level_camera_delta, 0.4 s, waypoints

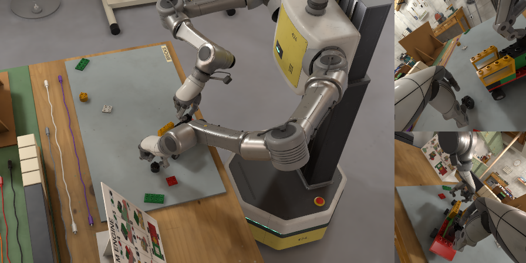R 22 1403 1259, -3 100 -1, -72 -3 -70, 5, tips 17 36 123, 18 66 124, 7 48 68, -11 47 60. L -84 1461 1110, 0 100 0, 83 0 -56, 22, tips 15 -24 123, 17 -78 124, 7 -47 80, -11 -44 71. Base. Camera 1518, 3 76 65, 100 -4 0

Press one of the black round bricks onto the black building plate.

R500497500500500500499t500499500i500501500m500500500r500500500 L500500500500500500501t500500500m500500500r500500499 B500500500
